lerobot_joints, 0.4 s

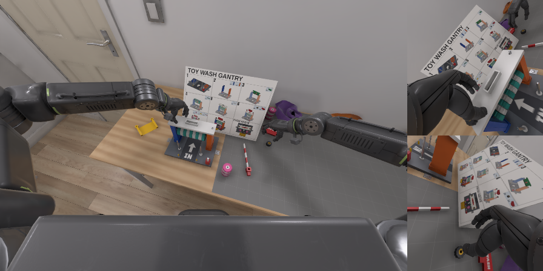R joints 72 75 -99 104 86 -30 -12, 478 -311 85, -1 0 -100, 78 63 -1, 42, tips 13 12 104, 20 67 105, 6 66 105, -8 34 56, -18 33 50. L joints 94 48 -107 115 64 -45 40, 503 99 182, -1 0 -100, -78 63 0, 38, tips 13 -14 104, 20 -65 105, 5 -64 105, -8 -34 56, -18 -33 50. Torso joints 744. Base. Head 0 56. Camera 124 -1 622, 55 0 -83, 1 -100 0
{"right_j1.pos": 72.1, "right_j2.pos": 74.7, "right_j3.pos": -98.9, "right_j4.pos": 104.3, "right_j5.pos": 86.3, "right_j6.pos": -29.7, "right_j7.pos": -12.2, "right_grip.pos": 52, "right_thumb_x.pos": 12.8, "right_thumb_y.pos": 11.8, "right_thumb_z.pos": 104.2, "right_index_x.pos": 19.6, "right_index_y.pos": 66.8, "right_index_z.pos": 105.2, "right_middle_x.pos": 5.5, "right_middle_y.pos": 66.4, "right_middle_z.pos": 105.1, "right_ring_x.pos": -8.3, "right_ring_y.pos": 33.7, "right_ring_z.pos": 55.9, "right_little_x.pos": -18.0, "right_little_y.pos": 32.9, "right_little_z.pos": 50.5, "left_j1.pos": 94.0, "left_j2.pos": 47.9, "left_j3.pos": -107.0, "left_j4.pos": 114.6, "left_j5.pos": 63.6, "left_j6.pos": -44.9, "left_j7.pos": 39.6, "left_grip.pos": 47, "left_thumb_x.pos": 12.8, "left_thumb_y.pos": -13.8, "left_thumb_z.pos": 104.4, "left_index_x.pos": 20.0, "left_index_y.pos": -64.7, "left_index_z.pos": 105.4, "left_middle_x.pos": 4.8, "left_middle_y.pos": -64.0, "left_middle_z.pos": 104.8, "left_ring_x.pos": -8.0, "left_ring_y.pos": -34.0, "left_ring_z.pos": 55.5, "left_little_x.pos": -18.1, "left_little_y.pos": -32.8, "left_little_z.pos": 49.6, "t1.pos": 744.1, "forward.pos": 0.0, "left.pos": 0.0, "turn_left.pos": 0.0, "pan.pos": 0.3, "tilt.pos": 56.4}

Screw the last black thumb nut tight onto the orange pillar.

{"right_j1.pos": 68.3, "right_j2.pos": 72.9, "right_j3.pos": -101.5, "right_j4.pos": 95.6, "right_j5.pos": 98.4, "right_j6.pos": -24.3, "right_j7.pos": -28.5, "right_grip.pos": 53, "right_thumb_x.pos": 12.9, "right_thumb_y.pos": 11.7, "right_thumb_z.pos": 104.2, "right_index_x.pos": 20.4, "right_index_y.pos": 67.0, "right_index_z.pos": 105.2, "right_middle_x.pos": 5.5, "right_middle_y.pos": 67.1, "right_middle_z.pos": 104.8, "right_ring_x.pos": -8.3, "right_ring_y.pos": 33.7, "right_ring_z.pos": 56.0, "right_little_x.pos": -17.8, "right_little_y.pos": 32.9, "right_little_z.pos": 50.5, "left_j1.pos": 93.8, "left_j2.pos": 47.9, "left_j3.pos": -107.0, "left_j4.pos": 114.5, "left_j5.pos": 63.4, "left_j6.pos": -44.8, "left_j7.pos": 39.7, "left_grip.pos": 47, "left_thumb_x.pos": 12.6, "left_thumb_y.pos": -13.0, "left_thumb_z.pos": 104.8, "left_index_x.pos": 19.9, "left_index_y.pos": -64.4, "left_index_z.pos": 105.5, "left_middle_x.pos": 4.9, "left_middle_y.pos": -64.9, "left_middle_z.pos": 104.8, "left_ring_x.pos": -8.1, "left_ring_y.pos": -33.3, "left_ring_z.pos": 55.0, "left_little_x.pos": -17.9, "left_little_y.pos": -32.8, "left_little_z.pos": 49.6, "t1.pos": 745.3, "forward.pos": -0.1, "left.pos": -0.1, "turn_left.pos": 0.0, "pan.pos": 0.3, "tilt.pos": 56.4}
